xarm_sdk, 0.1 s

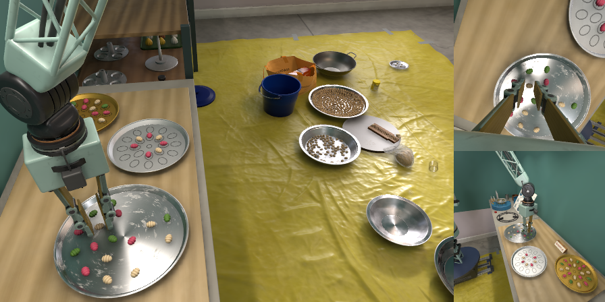R 419 768 41, 0 0 -100, 33 -94 0, 28. Camera -53 538 658, 73 -8 -68, -11 -99 0
arm.set_servo_cartesian([419.2, 768.3, 40.8, 180.0, -0.1, 19.5])
arm.set_gripper_position(135)

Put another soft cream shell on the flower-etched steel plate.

arm.set_servo_cartesian([419.2, 768.3, 40.8, 180.0, -0.2, 19.5])
arm.set_gripper_position(96)
